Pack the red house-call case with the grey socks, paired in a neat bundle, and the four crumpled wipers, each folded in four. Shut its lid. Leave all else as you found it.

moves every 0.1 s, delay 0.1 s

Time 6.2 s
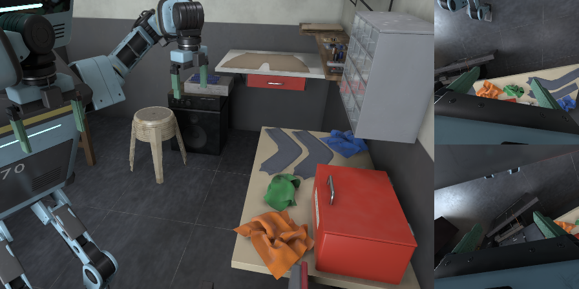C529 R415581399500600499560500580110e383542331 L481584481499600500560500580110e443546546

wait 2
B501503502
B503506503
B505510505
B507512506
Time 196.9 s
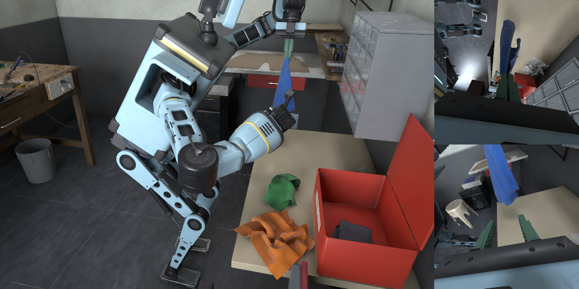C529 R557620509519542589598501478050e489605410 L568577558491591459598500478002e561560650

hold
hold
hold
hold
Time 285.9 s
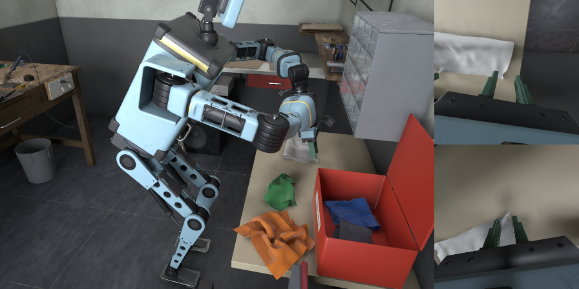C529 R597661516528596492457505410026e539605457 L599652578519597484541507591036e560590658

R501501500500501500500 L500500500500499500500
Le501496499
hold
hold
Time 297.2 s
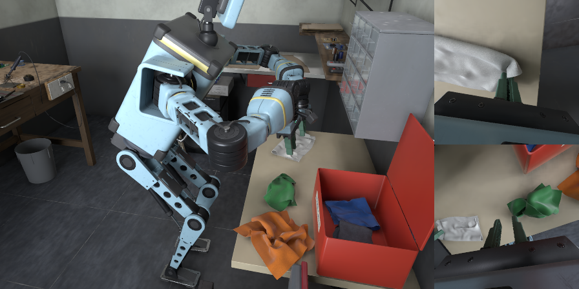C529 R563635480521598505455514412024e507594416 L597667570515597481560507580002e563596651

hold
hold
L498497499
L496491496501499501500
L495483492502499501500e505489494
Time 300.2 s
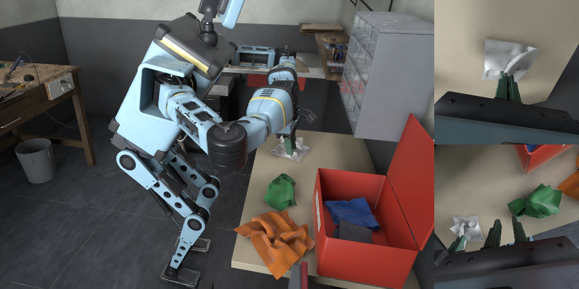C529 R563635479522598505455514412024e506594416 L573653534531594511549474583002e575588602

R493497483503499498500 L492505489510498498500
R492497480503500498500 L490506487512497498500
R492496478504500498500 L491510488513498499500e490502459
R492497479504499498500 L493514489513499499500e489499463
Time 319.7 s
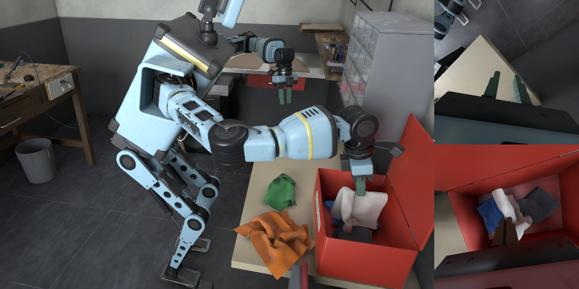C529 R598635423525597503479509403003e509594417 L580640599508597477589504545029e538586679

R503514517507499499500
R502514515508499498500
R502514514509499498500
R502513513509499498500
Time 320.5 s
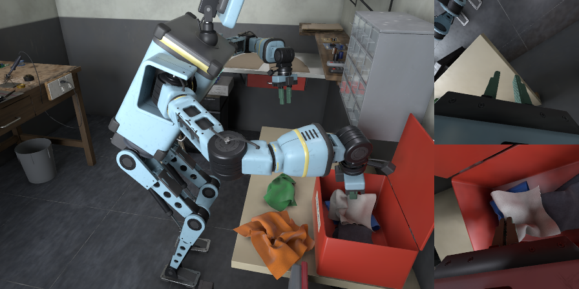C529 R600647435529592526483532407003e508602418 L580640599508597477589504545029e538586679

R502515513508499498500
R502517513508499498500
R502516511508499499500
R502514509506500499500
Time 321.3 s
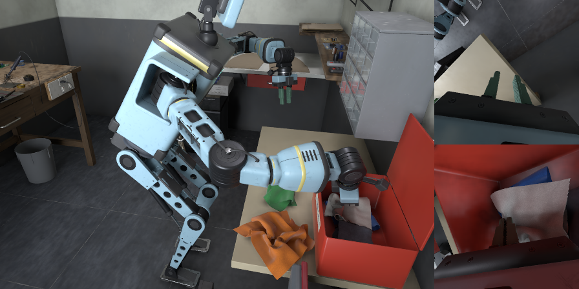C529 R602657442531586540486546412003e508609420 L580640599508597477589504545029e538586679

hold
R500500500500500500517
R500499500
R500498500
R500498499
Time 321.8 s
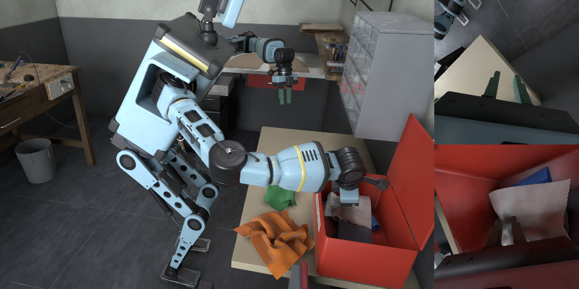C529 R602656442531586540486546412020e508609420 L580640599508597477589504545029e538586679

R500498499
hold
hold
hold
R499493499
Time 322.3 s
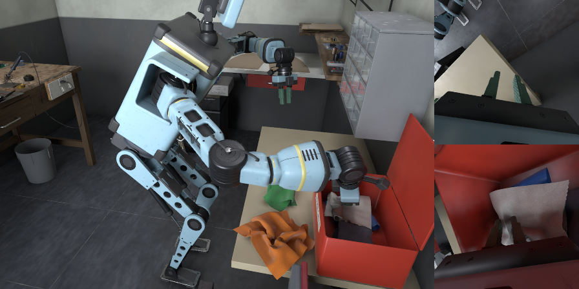C529 R602656442531586540486546412020e508609420 L580640599508597477589504545029e538586679

R498485497498500501500
R497478493497500501500
R496474490496500501500
R495474486494501501500
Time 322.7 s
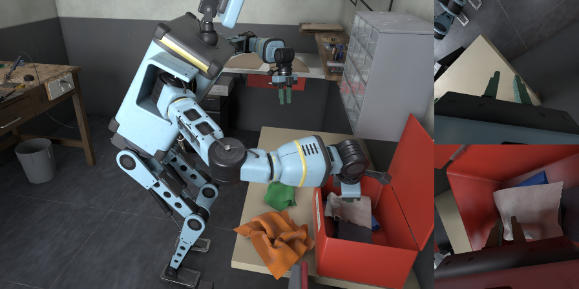C529 R600649440530588538485543411020e507604418 L580640599508597477589504545029e538586679

R494475482493501501500
R494476481493501501500
R494477481493501501500
R491477483493501501500
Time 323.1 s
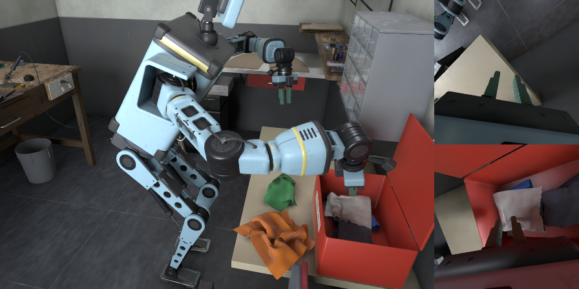C529 R598638432530591528483534407020e506598416 L580640599508597477589504545029e538586679

R488476485492501501500
R486475487492501501500
R485476490492501501500
R488481492493501500500
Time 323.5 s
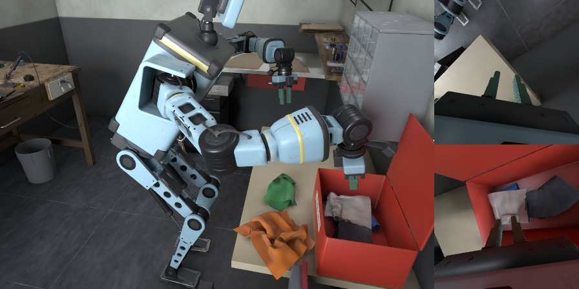C529 R593627426529594517481523404020e502593413 L580640599508597477589504545029e538586679

R492488494495500500500
R496493497
hold
R500500500
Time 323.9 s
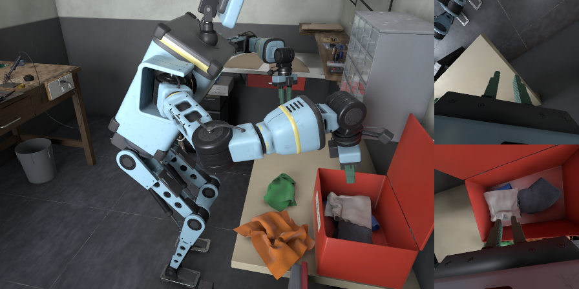C529 R589622424529595511481517403020e500591412 L580640599508597477589504545029e538586679

hold
R499500500500500500508 L500500499500501500497
R494499501499498500500 L499499493501504499500
R487499500498496500500 L498499486502508499500
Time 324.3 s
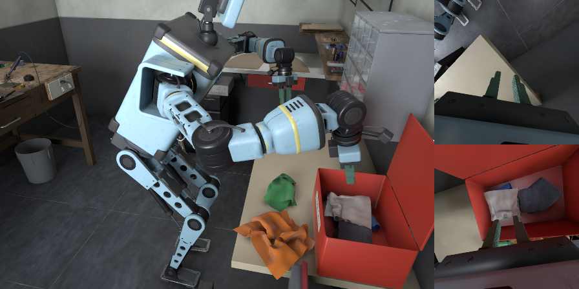C529 R588622424528595511482516403028e499591412 L580640598508597477590503543026e539586678

R480498500497493500500e481495491 L497498478502512498500e518496486
R475497500497491500500 L496498473502515498500
R473496500496491499500 L495498471503516498500
R472496501496490499500 L496498470503516498500
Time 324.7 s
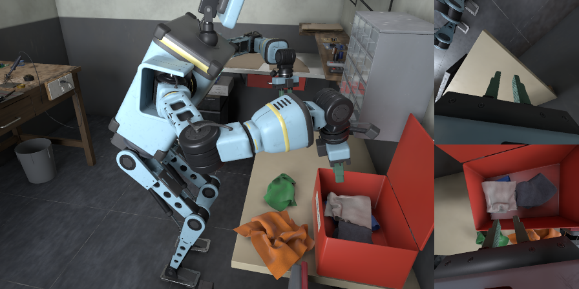C529 R578621424528596509494511401028e490590408 L578639587506598479597499523026e549584671

R473497501496490499500 L496498471503516498500
R475498501496490500500 L496498471503517497500
R481500501497491500500 L496498471503517497500
R486502501497491500500 L496498470503516498500e521495473
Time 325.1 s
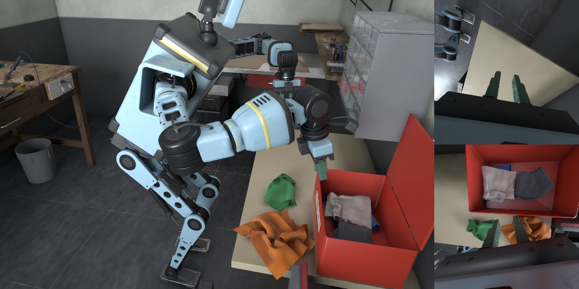C529 R568620425528596508508505400028e481589405 L576638574505598482600495498026e559584660

R488503501497490500500 L496498471503516498500e519492472
R488503501497490500500 L496498471503516498500e518494470
R488503501496490500500 L496499470502516497500
R488504501496490500500 L496501470501516497500
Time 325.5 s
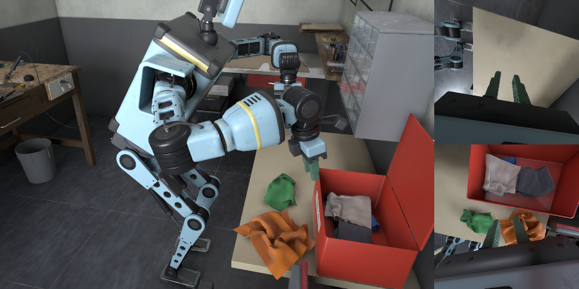C529 R563622425527596507523500403028e476588405 L575638562504599486596492474026e566582647

R489502501497490500500 L497501470501517497500
R489502501497491500500 L497502471501517498500
R488503500497491500500 L496502470501516498500
R488503500497490500500 L496501470501516497500
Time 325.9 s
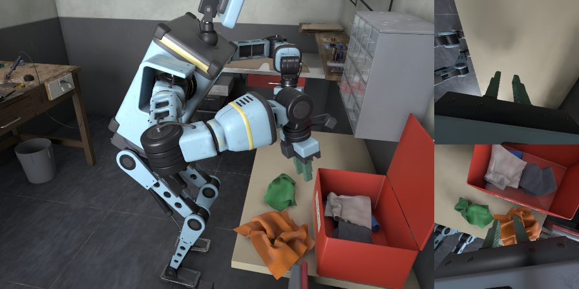C529 R558623426526596506537495407028e471588404 L573638549504599486587490451026e572582634

R488503501496490500500 L497501470501516497500
R488503502496490500500 L497502470501516497500e506496469
R489503501497490500500 L497502471501517497500
R489503501497490500500 L497501470501517497500
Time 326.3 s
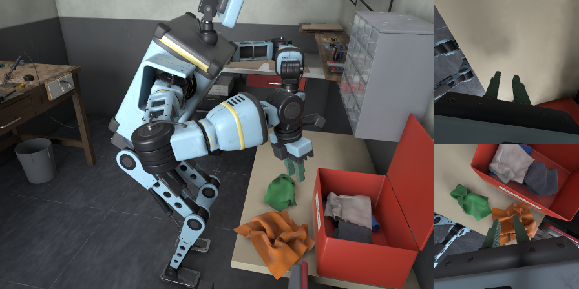C529 R553624426525597504550491414028e467586404 L572639536505599487571487431026e574581620

R488503501497491500500 L496502470501516497500
R489502501497491500500 L497501470501516497500
R491503501498490500500 L497502471501516497500
R493504501498490500500 L497503471501516497500
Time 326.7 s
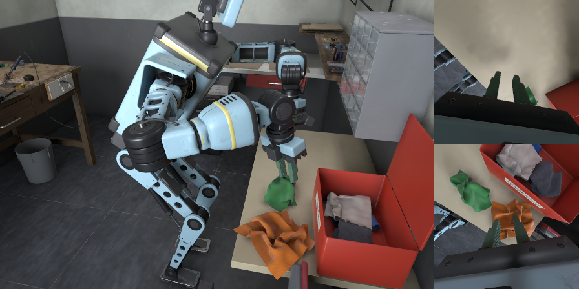C529 R548625427525597504562487423028e462586404 L570640523506599488552486416026e575582607

R494504501499490500500 L498507470501517497500
R493503502499489499500 L498510470501517498500
R493503502499489499500 L499512471501516498500
R493503501499490500500 L499512471501516498500e495504472
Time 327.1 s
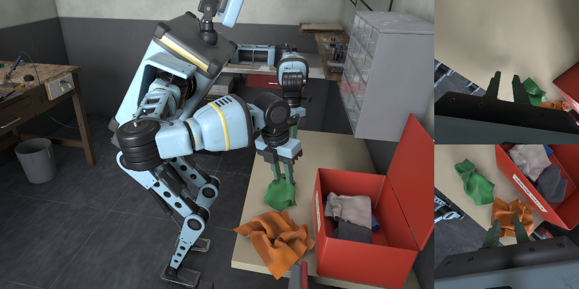C529 R545627428525597506574485434028e459585404 L569644510506599488529487405026e573584594

R493503501499490500500 L499512470501517498500e493503470
R493503502498490500500 L499511470501517498500
R494503502498490500500 L499510470500516498500
R493505501499490500500 L498513471501516498500
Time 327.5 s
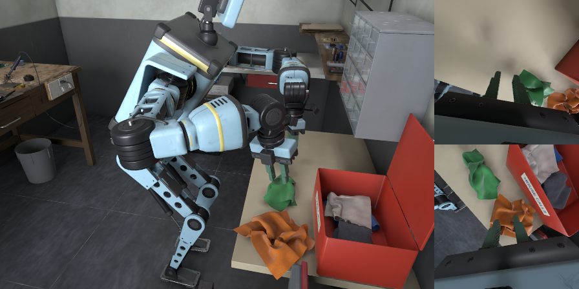C529 R542628428524597507583484446028e456585404 L569649497505599488504488401026e570587581

R493504501499490500500 L499512471501516498500
R493503501499490500500 L499511472501516498500
R495502501499492500500 L499509478500513499500
R496502501499495500500 L499506485500509499500
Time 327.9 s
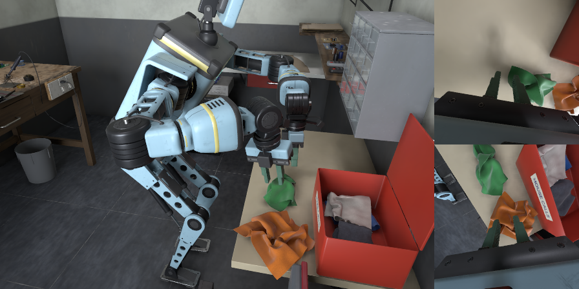C529 R540630429523597509589483459028e454584404 L568653486504599489481490402026e564590569

L500503492
R499500500500499500500
R500500500
hold
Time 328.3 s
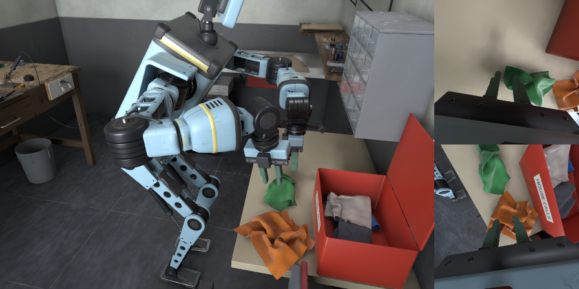C529 R539630429522597509590483461028e453584404 L568654484505599488477490403026e563591567

L500501500
L499505499
L499510498
L498515497
L498519497
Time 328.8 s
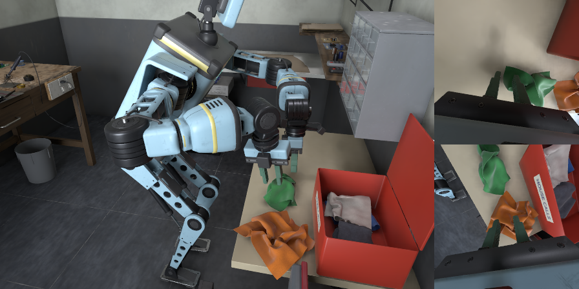C529 R539630429522597509590483461028e453584404 L568657483505599488478490403026e562593566

L498521497e496509495
L498520497e496508495
L499516498
L500512499
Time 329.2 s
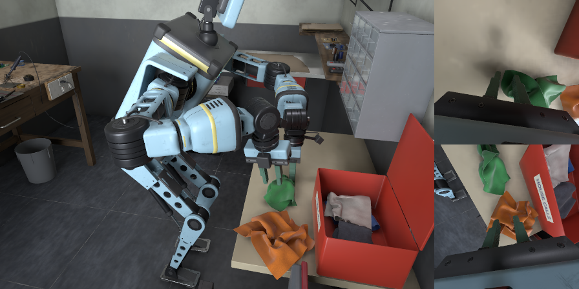C529 R539630429522597509590483461028e453584404 L567666482505599488478490403026e560597564

hold
L500503500
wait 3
L500503500500501500490
L500503500500501500490
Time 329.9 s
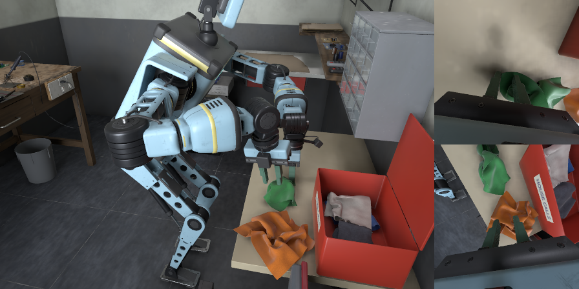C529 R539630429522597509590483461028e453584404 L567667482505599489477490403026e560598564

L501503500500500500490
L500502498499500500492
L500502499499500500492
L500502499499500500495
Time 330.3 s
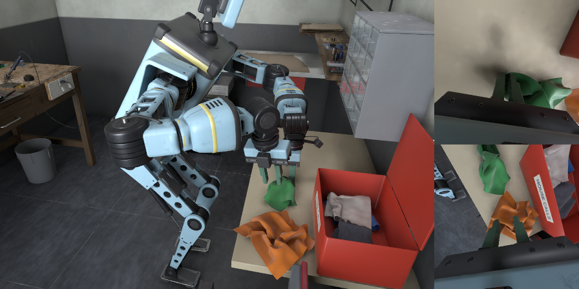C529 R539630429522597509590483461028e453584404 L567667482505599489477490403007e560598564

hold
hold
hold
hold
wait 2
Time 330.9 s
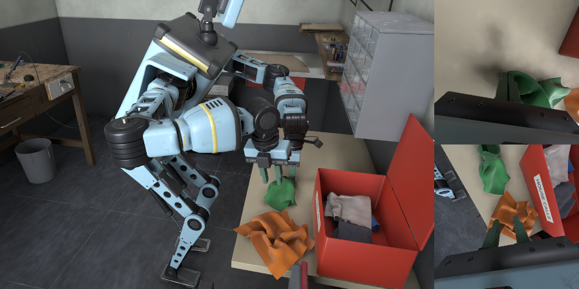C529 R539630429522597509590483461028e453584404 L567667482505599488477489403001e560598564

L501495503502498500500
L502487507504495500500
L504478511505493499500
L505472515506491499500
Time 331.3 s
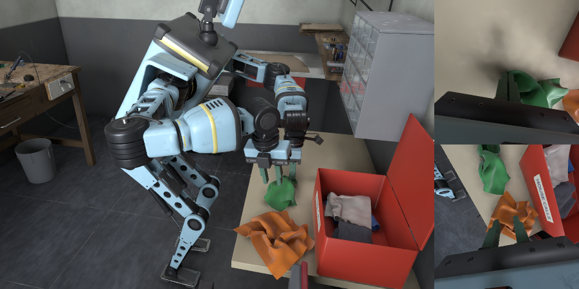C529 R539630429522597509590483461028e453584404 L568662484506600493483494402001e561595565

L506470517504490499500
L507470517501491500500e511479516
L507472517498492500500
L507472516497492500500
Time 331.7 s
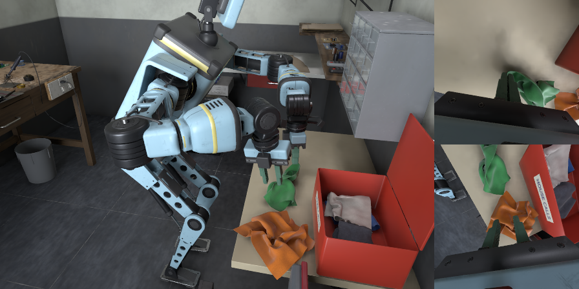C529 R539630429522597509590483461028e453584404 L571650492508600496497496400001e565586571

L507472516496491500500
L507472517495491500500
L507472517495492500500
L508472516495492500500e507483525
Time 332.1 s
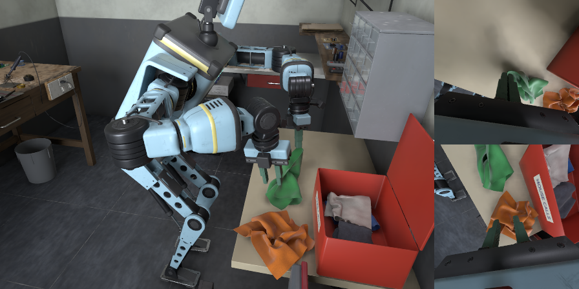C529 R539630429522597509590483461028e453584404 L574637499509599490509489401001e570581582

L508473516495492500500e506483523
L508472517495492500500e506487526
L508475518495491500500e505490525
L509473518494489500500
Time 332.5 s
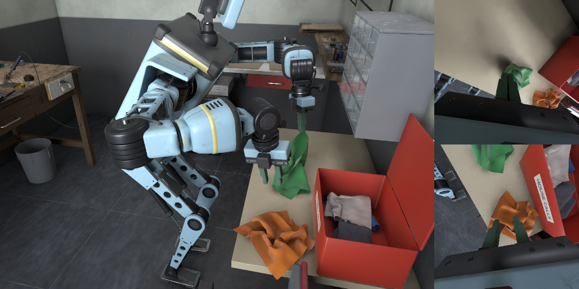C529 R539630429522597509590483461028e453584404 L577626506511598483522481404001e573575593

L509474518494489501500
L509477519494489501500
L509475518494489501500
L509476518495489501500
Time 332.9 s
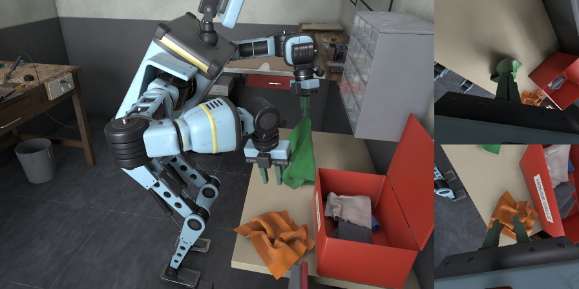C529 R539630429522597509590483461028e453584404 L581615514513596476538473411001e574571604

L507480514496491501500
L505487510497494500500
L503494505
hold
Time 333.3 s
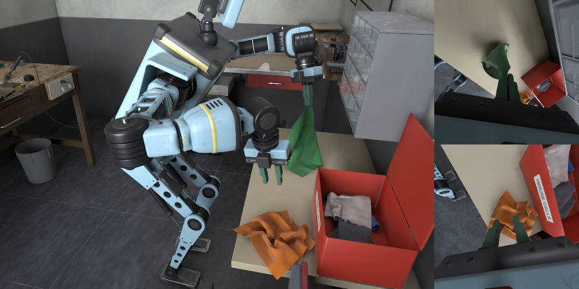C529 R539630429522597509590483461028e453584404 L584609519515595473546469417001e574569610

hold
L500500500
hold
hold
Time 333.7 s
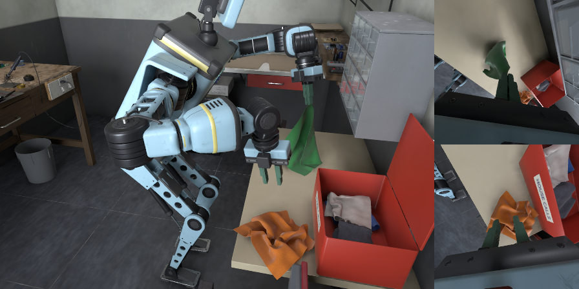C529 R539630429522597509590483461028e453584404 L584609519515595473546469417001e574569610

hold
hold
hold
hold
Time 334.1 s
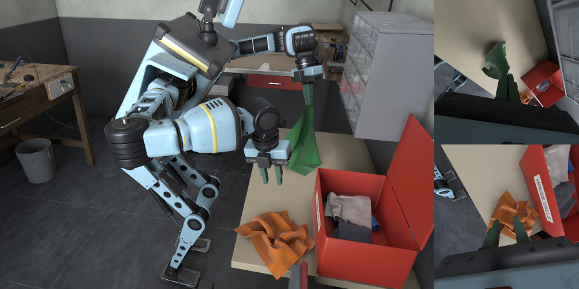C529 R539630429522597509590483461028e453584404 L584609519515595473546469417001e574569610

hold
hold
hold
hold
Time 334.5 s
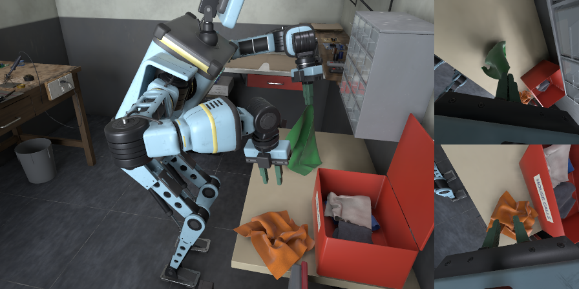C529 R539630429522597509590483461028e453584404 L584609519515595473546469417001e574569610

hold
hold
hold
hold
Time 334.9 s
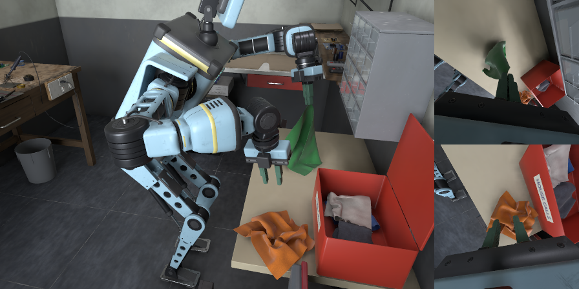C529 R539630429522597509590483461028e453584404 L584609519515595473546469417001e574569610

hold
hold
hold
hold
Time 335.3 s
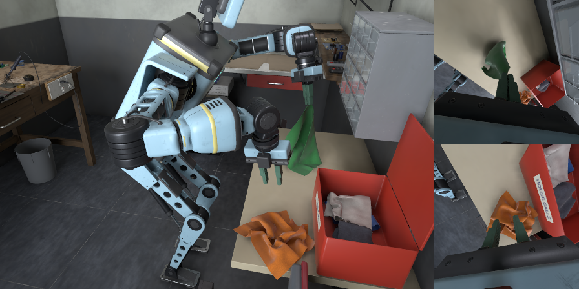C529 R539630429522597509590483461028e453584404 L584609519515595473546469417001e574569610

hold
hold
R501500508 L498506506499497501500
R503500517500499500500 L496512514499494501500
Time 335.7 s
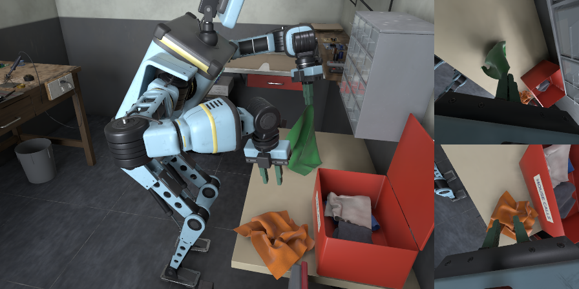C529 R539630430522597509590483461028e454584404 L583609519515595473547469418001e574570611

R504501526500498500500 L495518522499491502500e500506522
R505501532500498501500 L494522526499489502500
R505501534500498501500 L493524528498488502500
R505501535500498501500 L493525529498488502500
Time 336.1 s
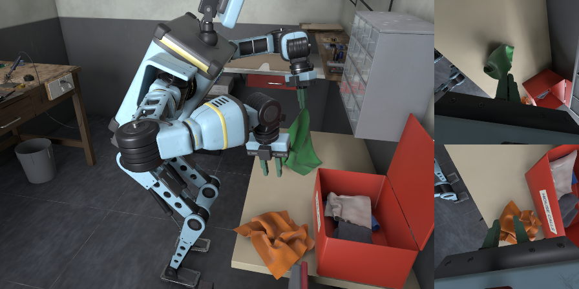C529 R541630443521597510592484464028e462587404 L581618530517595474560469426001e573574622

R505501535500498500500e527505501 L493524528499488502500
R505501534499498500500 L492524528500488503500
R505500534500497501500 L490525528500489503500
R505501534500497501500 L489525528500489503500
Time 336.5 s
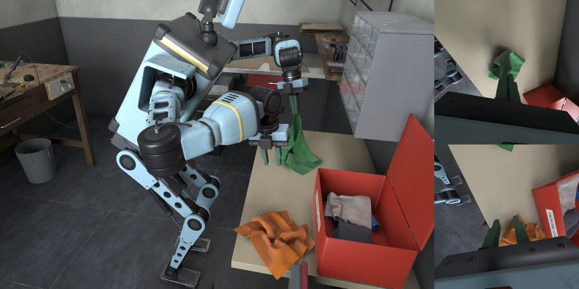C529 R544631457520597510593484467028e474590404 L577629542518595476573470439001e572579633

R505501534 L489525527500489503500e493510523
R505501535500499501500 L489525527500489503500e492509523
R506502534 L489524527500489503500
R507503534500499501500 L489524528500490504500
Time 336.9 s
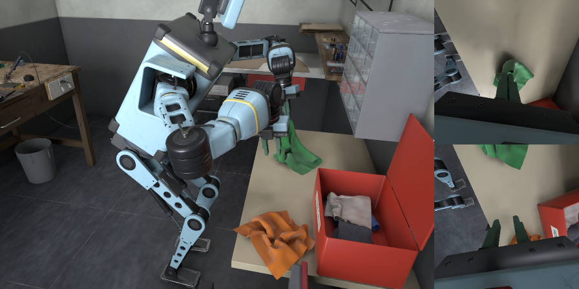C529 R546631472519598510594485469028e489593408 L572640554518596479584473452001e568584643

R507502534 L488524528500490504500
R507502534501500501500e535503517 L487523528501491504500
R507502534501500501500 L486523527501491505500
R507502534 L486523527500492505500
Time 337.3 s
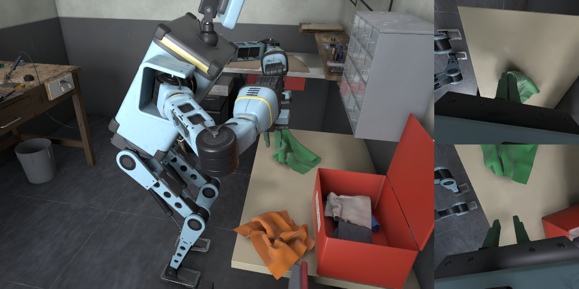C529 R550632487518598510594486469028e505595415 L567650566515597482591479464001e563590653

R507503534500500501500 L486523528500492504500
R506502533 L486522528500492504500
R505502526501500501500 L489517521500494504500
R504501518 L492512514501495503500
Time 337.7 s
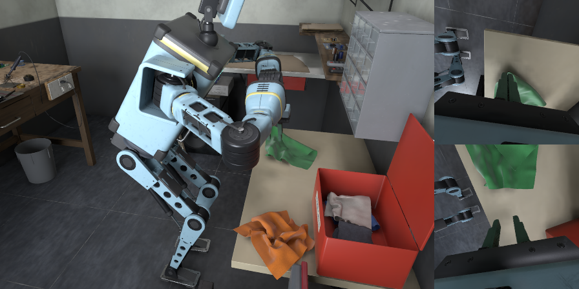C529 R553633501516598511594488469028e518597424 L561659577511598483596485474001e555594663

R502501508 L496506507
hold
R500500500
hold
hold
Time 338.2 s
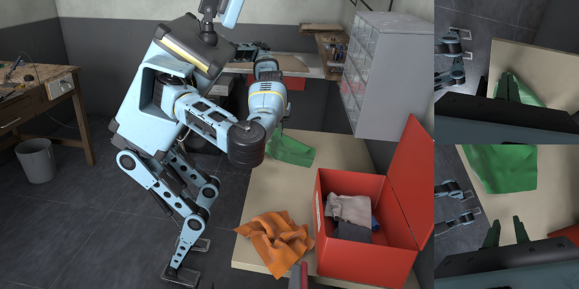C529 R553633503516598511594488469028e520598426 L560660579510598484596486476001e554595665

R499500500 L502493498499500500500
R497501499 L503484495497500501500
R496502498501499501500 L503475492496500501500e501487500
R496502498502499501500 L504470490496500501500e503483498
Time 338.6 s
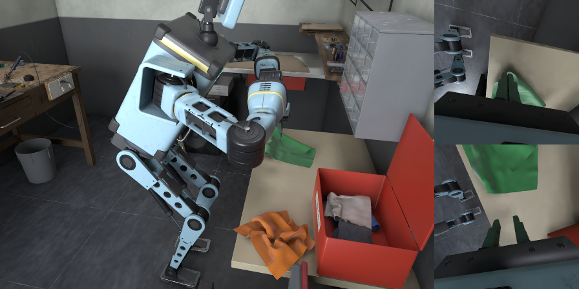C529 R552634502516598512595489469028e519598425 L561654577509598480596486477001e554592665

R496502498502500500500 L505468490496500501500
R495502498502500500500 L505467490496500501500
R495502498502500501500 L506467489496500501500
R495502498502500501500 L507469488495500501500
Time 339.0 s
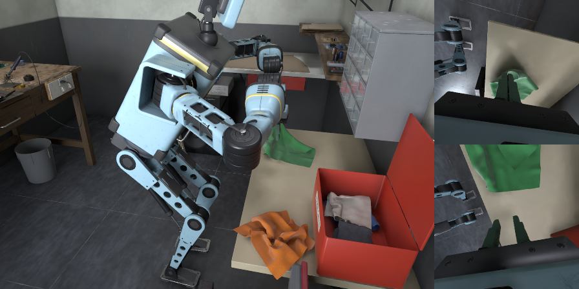C529 R550635501515598515595490469028e516599423 L563640573508596475597486478001e555586664

R495502498502500500500 L509470486495499501500
R495502498502500500500 L509470484495498500500
R495503498502500501500 L510470483494498500500
R495503498502500501500 L510471483494498500500
